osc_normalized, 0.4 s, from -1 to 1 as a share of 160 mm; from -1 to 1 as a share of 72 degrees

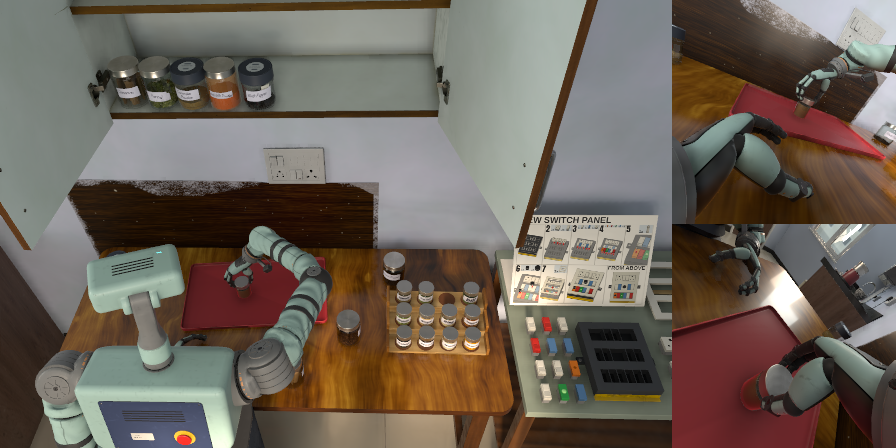R 569 -54 787, 0 0 -100, -22 98 0, 39, tips 12 11 104, 18 62 105, 3 63 105. L 346 33 749, 24 -91 -34, -97 -26 0, 66, tips 13 0 104, 18 -78 105, 4 -79 105. Base. Camera -562 -459 2267, 68 5 -73, 3 -100 -4

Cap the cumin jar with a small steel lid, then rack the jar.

[0.010, 0.005, -0.005, -0.008, -0.003, -0.478, 0.38, 0.000, 0.000, 0.000, 0.000, 0.000, 0.000, 0.000, 0.000, 0.000, 0.000, 0.000, 0.000, 0.000, 0.000, 0.000, -0.65, 0.000, 0.000, 0.000, 0.000, 0.000, 0.000, 0.000, 0.000, 0.000, 0.000, 0.000, 0.000]
